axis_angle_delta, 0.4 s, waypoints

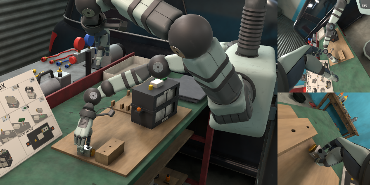R 587 0 39, -1 0 -100, 2 100 0, 20, tips 13 16 105, 13 60 105, 5 37 62, -8 34 55. L 444 201 492, 0 -1 -100, -17 98 -1, 81, tips 13 10 103, 18 -89 104, 3 -89 105, -11 -90 102. Camera 63 1171 859, 24 -88 -41, -96 -29 6

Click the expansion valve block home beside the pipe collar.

right position: 0.0 0.0 0.0; rotation: -0.94 -0.32 -0.12 0.4; gripper: 0.0; thumb: 0.0 1.2 -0.3; index: 0.1 -1.2 -0.3; middle: 0.0 0.0 -0.1; ring: 0.0 0.0 -0.1
left position: 0.0 0.0 0.0
